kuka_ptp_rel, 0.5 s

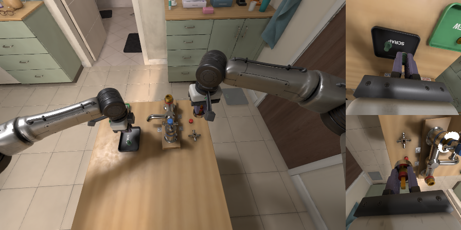R joints 100 33 -96 99 98 -88 -120, 529 -127 178, 0 0 -100, -10 99 0, 21. L joints 85 40 -93 103 85 -85 -26, 519 176 69, 0 0 -100, 100 1 0, 10. Torso joints 297. Base. Camera 231 -4 584, 55 -4 -83, -6 -100 0

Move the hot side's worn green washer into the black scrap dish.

R: PTP_REL {A1 0.00, A2 -0.03, A3 0.00, A4 -0.05, A5 0.00, A6 0.01, A7 -0.02}
R: GRIP(0.1)
L: PTP_REL {A1 -2.99, A2 -0.46, A3 -1.04, A4 -1.23, A5 -2.81, A6 2.46, A7 -0.34}
L: GRIP(0.5)
